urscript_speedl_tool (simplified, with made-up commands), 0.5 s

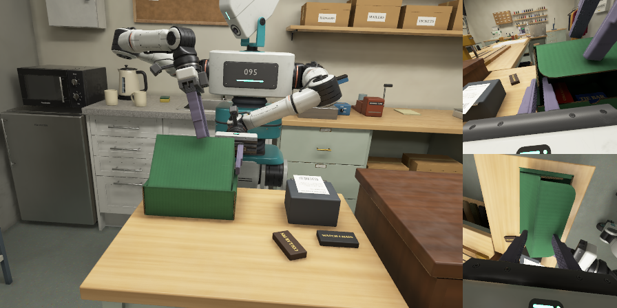R -68 229 823, 25 92 -30, 6 29 95, 60. L 16 317 803, -6 22 -97, -100 -1 6, 14. Base. Camera 417, 1 32 95, 100 -3 0

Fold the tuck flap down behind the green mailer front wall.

right: speedl(in_tool([0.000, 0.000, 0.000, 0.00, 0.00, 0.00]), a=5)
right: rq_move(136)
left: speedl(in_tool([-0.015, -0.022, -0.097, 0.00, 0.00, 0.00]), a=5)
left: rq_move(227)
set_base([0.000, 0.000, 0.000])
